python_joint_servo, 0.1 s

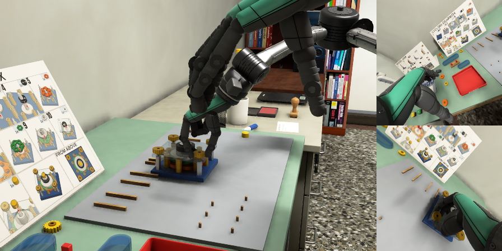R joints 132 53 -118 116 -115 62 -107, 571 -169 77, -1 0 -100, 100 -4 -1, 17, tips 14 31 124, 24 65 126, 6 61 125, -9 40 59, -21 39 53. L joints 114 81 -50 126 93 -101 43, 423 292 307, 0 0 -100, -100 0 0, 96, tips 15 12 123, 21 -106 124, 4 -106 125, -13 -107 122, -28 -104 102. Torso joints 128. Base. Camera 401 732 408, 21 -94 -28, -98 -22 1
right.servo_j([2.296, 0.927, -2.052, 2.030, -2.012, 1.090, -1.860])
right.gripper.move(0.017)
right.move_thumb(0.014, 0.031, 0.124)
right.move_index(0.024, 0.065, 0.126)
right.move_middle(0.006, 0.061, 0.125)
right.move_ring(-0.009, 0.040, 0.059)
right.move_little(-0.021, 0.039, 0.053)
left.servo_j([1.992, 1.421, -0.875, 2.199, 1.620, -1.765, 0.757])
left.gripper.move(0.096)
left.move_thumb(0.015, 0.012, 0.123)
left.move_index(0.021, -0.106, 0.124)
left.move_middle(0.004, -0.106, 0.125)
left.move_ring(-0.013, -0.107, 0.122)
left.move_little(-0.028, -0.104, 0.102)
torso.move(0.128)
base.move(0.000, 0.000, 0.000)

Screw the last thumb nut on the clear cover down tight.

right.servo_j([2.265, 0.768, -2.017, 1.969, -2.007, 1.396, -1.379])
right.gripper.move(0.002)
right.move_thumb(0.017, 0.044, 0.120)
right.move_index(0.023, 0.055, 0.123)
right.move_middle(0.006, 0.055, 0.123)
right.move_ring(-0.010, 0.041, 0.057)
right.move_little(-0.021, 0.040, 0.052)
left.servo_j([1.991, 1.421, -0.875, 2.198, 1.620, -1.764, 0.756])
